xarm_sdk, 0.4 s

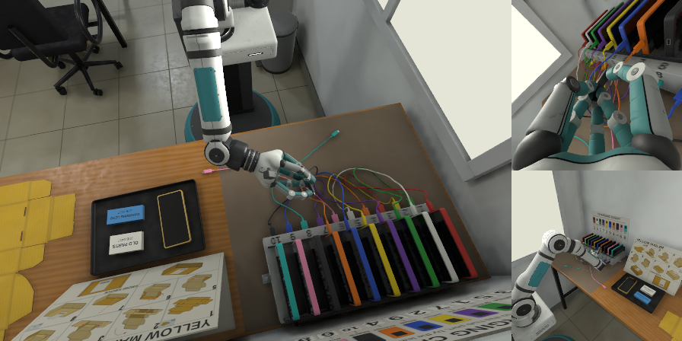R 705 178 938, 46 86 -22, -5 -22 -97, 0, tips 0 -13 146, 36 -12 146, 4 -1 148, -3 7 151, -6 -4 150. Base. Camera 921 6 1599, -39 5 -92, 18 98 -2
arm.set_servo_cartesian([704.6, 177.5, 937.7, -102.5, -3.2, -27.2])
arm.set_gripper_position(1)
arm.move_thumb(0.0, -12.6, 145.7)
arm.move_index(35.6, -12.3, 145.7)
arm.move_middle(4.1, -0.9, 148.2)
arm.move_ring(-3.2, 6.8, 150.7)
arm.move_little(-6.4, -3.6, 150.2)
base.move(0.0, 0.0, 0.0)

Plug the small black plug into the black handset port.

arm.set_servo_cartesian([743.8, 162.9, 928.7, -96.4, 7.8, -38.8])
arm.set_gripper_position(15)
arm.move_thumb(0.0, -5.0, 141.6)
arm.move_index(26.0, -8.1, 142.6)
arm.move_middle(-7.0, -10.1, 140.2)
arm.move_ring(6.8, -9.3, 140.3)
arm.move_little(10.3, 3.2, 140.0)
base.move(0.1, 0.0, 0.0)
